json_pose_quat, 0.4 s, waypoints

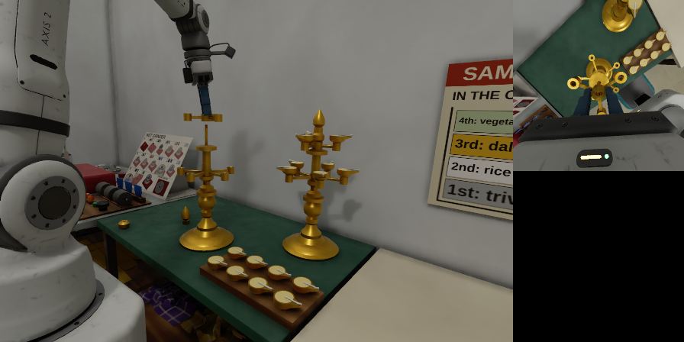R 503 137 378, 12 -9 -99, -59 -81 0, 27. Camera -26 -438 369, 78 59 -20, 61 -79 3
{"arm": {"position": [0.503, 0.137, 0.378], "rotation": [0.023, 0.948, -0.309, 0.072], "gripper": 0.027}}

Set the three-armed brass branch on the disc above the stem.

{"arm": {"position": [0.503, 0.137, 0.372], "gripper": 0.016}}
